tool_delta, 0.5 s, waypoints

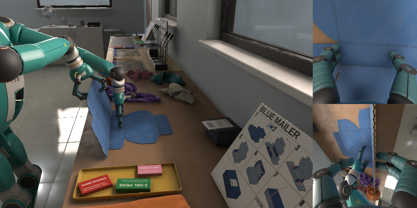R -255 368 999, 35 91 24, -93 37 -5, 45, tips 0 -32 130, 12 31 131, -12 29 130. L -184 558 1164, 0 100 0, 14 0 -99, 117, tips 0 68 145, 12 -66 146, -12 -66 146. Base. Camera 576, 0 38 93, 100 0 0

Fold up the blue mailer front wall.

R516620533499500501501t500500500i500500500m500501501 L491500477499500500490t500497501i500506502m500505502 B500500500
